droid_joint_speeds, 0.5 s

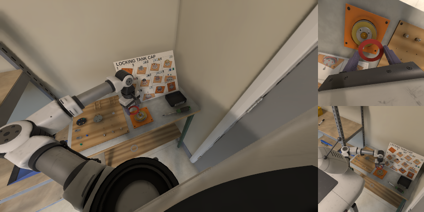R joints -51 94 90 116 87 89 84, 679 -54 876, 0 1 -100, -51 86 0, 70. Torso joints 600. Base. Camera 240 -32 1388, 59 -27 -76, -41 -91 0

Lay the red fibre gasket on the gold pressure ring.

[0.07, -0.06, 0.03, 0.14, 0.06, -0.01, -0.20, 0.45, 0.005, 0.000, 0.000, 0.000]
